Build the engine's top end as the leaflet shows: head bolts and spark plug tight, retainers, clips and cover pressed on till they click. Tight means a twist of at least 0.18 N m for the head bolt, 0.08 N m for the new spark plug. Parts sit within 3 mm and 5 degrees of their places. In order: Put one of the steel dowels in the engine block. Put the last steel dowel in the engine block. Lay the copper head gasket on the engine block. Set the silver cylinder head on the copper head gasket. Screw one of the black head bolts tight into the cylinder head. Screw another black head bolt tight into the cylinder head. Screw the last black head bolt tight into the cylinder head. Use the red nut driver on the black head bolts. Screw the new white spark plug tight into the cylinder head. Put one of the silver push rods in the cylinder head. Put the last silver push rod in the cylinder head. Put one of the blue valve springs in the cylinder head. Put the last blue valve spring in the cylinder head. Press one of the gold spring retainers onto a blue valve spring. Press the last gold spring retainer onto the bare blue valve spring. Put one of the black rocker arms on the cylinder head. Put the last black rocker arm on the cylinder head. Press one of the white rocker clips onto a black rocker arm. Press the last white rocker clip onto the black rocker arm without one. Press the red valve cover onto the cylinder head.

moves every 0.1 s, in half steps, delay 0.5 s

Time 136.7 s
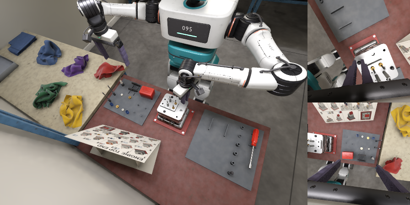C561 R435631384500600500413500549128e410595448 L519679343500600500443500418015e590604316

L500500500500382500500
L500498500500382500500
L500500500500382500500
L500500500500382500500e497488502
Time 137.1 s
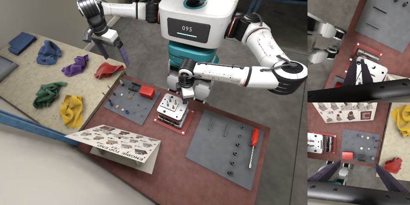C561 R435631384500600500413500549128e410595448 L519679343500600500528500404015e589603316

L500500500500388500500
L500500500500416500500
L500500500500448500485
L500500500500476500500
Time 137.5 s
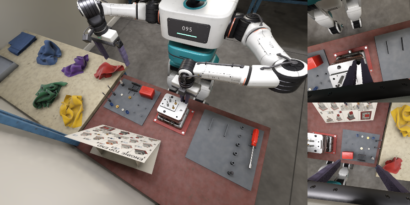C561 R435631384500600500413500549128e410595447 L519679343500600500593500463015e589601317

hold
hold
hold
hold
